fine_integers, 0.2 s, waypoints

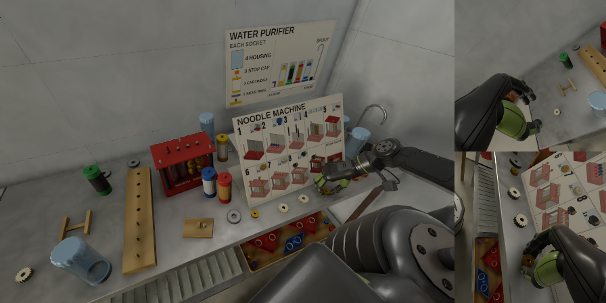R 203 -572 834, 0 -1 -100, 77 63 0, 18, tips 15 31 124, 24 63 125, 6 64 125, -9 40 61, -21 39 55. L 421 254 1181, 1 0 -100, -99 17 -1, 35, tips 15 -22 124, 24 -72 126, 6 -72 125, -10 -40 66, -21 -39 60. Base. Head -37 43. Camera 86 -51 1405, 58 -43 -69, -60 -80 0
20287,-57158,83424,13453,28349,-90,1766,1536,3111,12362,2364,6338,12463,613,6418,12461,-946,4022,6065,-2094,3928,5477,42064,25393,118144,-20211,23969,-101,3525,1459,-2170,12404,2364,-7188,12563,587,-7203,12492,-973,-4036,6597,-2124,-3863,5984,0,0,0,-6378,7558

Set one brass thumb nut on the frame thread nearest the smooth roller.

20281,-57131,83459,13445,28341,-90,242,1640,4360,11972,2268,5767,12284,589,5738,12185,-951,4033,5903,-2068,3922,5395,42054,25405,118142,-20208,23967,-93,3527,1468,-2149,12405,2361,-7193,12561,581,-7182,12490,-982,-4008,6543,-2101,-3860,5994,-5,24,0,-6349,7561
